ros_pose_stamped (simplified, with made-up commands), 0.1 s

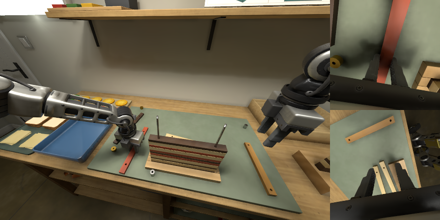R 340 -301 240, 0 0 -100, -95 31 0, 43. L 426 150 31, 0 0 -100, -26 -97 0, 23. Base. Head 0 38. Camera 126 0 502, 79 0 -61, 0 -100 0
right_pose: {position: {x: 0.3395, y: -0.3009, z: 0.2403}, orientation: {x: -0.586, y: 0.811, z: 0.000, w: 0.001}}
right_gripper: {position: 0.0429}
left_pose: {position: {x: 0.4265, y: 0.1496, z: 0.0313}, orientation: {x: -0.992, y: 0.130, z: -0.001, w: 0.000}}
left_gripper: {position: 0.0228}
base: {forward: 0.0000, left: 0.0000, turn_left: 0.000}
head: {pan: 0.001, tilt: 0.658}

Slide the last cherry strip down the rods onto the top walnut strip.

right_pose: {position: {x: 0.3398, y: -0.3007, z: 0.2404}, orientation: {x: -0.586, y: 0.811, z: -0.001, w: 0.001}}
left_pose: {position: {x: 0.4265, y: 0.1496, z: 0.0358}, orientation: {x: -0.992, y: 0.130, z: -0.002, w: 0.000}}
left_gripper: {position: 0.0000}
